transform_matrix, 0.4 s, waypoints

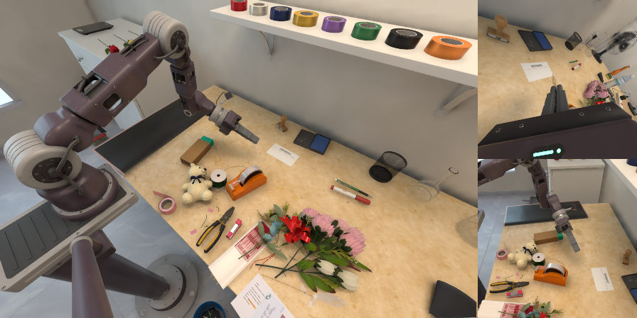R 607 -120 124, 36 -76 -53, -25 -63 73, 2. Camera 169 -410 632, 49 41 -77, 65 -76 0
matrix: 0.897 -0.252 0.364 0.607 0.132 -0.633 -0.763 -0.120 0.422 0.732 -0.535 0.124; gripper: 0.002

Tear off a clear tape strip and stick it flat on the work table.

matrix: 0.764 -0.290 0.576 0.640 0.263 -0.676 -0.688 -0.115 0.589 0.677 -0.440 0.093; gripper: 0.000
